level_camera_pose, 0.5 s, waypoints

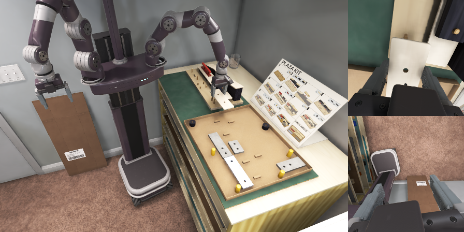R -526 568 747, 0 100 0, -88 0 -47, 94. L 268 798 1109, 0 100 -1, 95 1 30, 68. Base. Camera 919, -1 66 75, 100 2 0
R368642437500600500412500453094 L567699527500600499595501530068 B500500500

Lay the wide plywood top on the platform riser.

L570695563500600500596500528058
